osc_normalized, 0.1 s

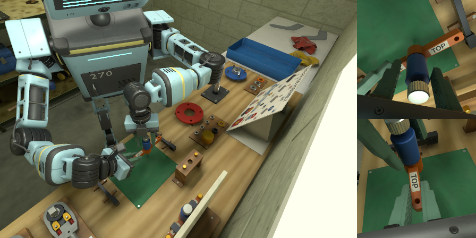R 503 -23 74, -32 73 -61, 91 40 1, 14. L 481 26 110, 19 1 -98, 35 94 8, 44. Base. Camera 871 -70 701, -57 33 -75, 43 90 7

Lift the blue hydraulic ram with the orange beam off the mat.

[0.000, 0.000, 0.000, 0.000, 0.000, 0.000, 0.99, 0.000, 0.000, -0.012, -0.024, -0.090, 0.226, 0.19, 0.000, 0.000, 0.000]
